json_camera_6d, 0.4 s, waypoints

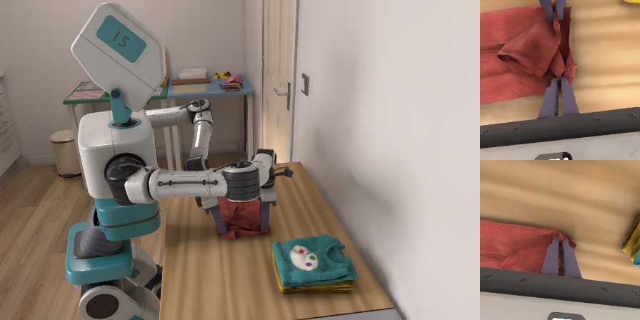R 84 230 1317, 1 90 43, 17 42 -89, 7. L -59 237 1304, 29 84 45, 17 42 -89, 8. Base. Camera 795, -2 -90 -43
{"right": {"position": [0.084, 0.230, 1.317], "rotation": [0.984, -0.088, 0.152, 0.175, 0.417, -0.892], "gripper": 0.007}, "left": {"position": [-0.059, 0.237, 1.304], "rotation": [0.942, -0.336, 0.022, 0.170, 0.420, -0.891], "gripper": 0.008}, "base": [0.000, 0.000, 0.000]}

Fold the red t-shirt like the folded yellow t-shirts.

{"right": {"position": [0.082, 0.204, 1.314], "rotation": [0.984, -0.089, 0.151, 0.175, 0.419, -0.891], "gripper": 0.005}, "left": {"position": [-0.061, 0.212, 1.301], "rotation": [0.941, -0.337, 0.021, 0.170, 0.419, -0.892], "gripper": 0.008}, "base": [0.000, 0.000, 0.000]}
